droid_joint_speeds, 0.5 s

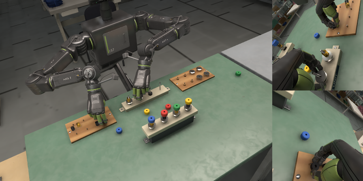R joints 75 64 -66 119 53 -94 75, 478 -315 25, -1 0 -100, 89 -45 -1, 14, tips 15 33 124, 24 62 125, 6 62 125, -10 41 58, -21 40 52. L joints 99 14 -92 95 77 -56 36, 475 -104 48, 2 -2 -100, -62 78 -3, 26, tips 15 -25 124, 24 -66 125, 6 -66 125, -10 -43 56, -22 -42 51. Torso joints 277. Base. Camera 1113 -468 743, -65 35 -67, 55 83 -10

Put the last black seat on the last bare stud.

[0.14, -0.05, 0.09, -0.03, 0.12, -0.16, -0.07, 1.00, 0.000, 0.000, 0.000, 0.000, 0.000, 0.000, 0.000, 0.000, 0.000, 0.001, 0.003, -0.003, -0.001, 0.003, -0.003, 0.04, 0.00, 0.04, -0.01, 0.06, -0.05, -0.03, 0.57, -0.001, 0.017, 0.001, -0.002, -0.019, 0.000, 0.000, -0.022, 0.001, 0.001, 0.001, 0.011, -0.001, 0.002, 0.008, 0.000, 0.000, 0.000, 0.000]
